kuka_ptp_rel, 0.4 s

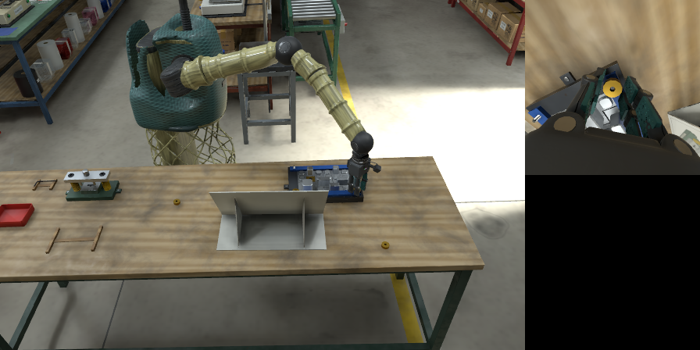R joints 110 -7 -39 69 48 -57 168, 905 -427 64, 0 1 -100, -48 -88 -1, 34. Torso joints 698. Base. Camera 925 -1810 1276, -23 73 -64, 97 25 -5

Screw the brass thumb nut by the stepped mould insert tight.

PTP_REL {A1 2.28, A2 3.42, A3 6.66, A4 -0.23, A5 -8.81, A6 2.84, A7 -39.16}
SET_torso({t1 1.0})
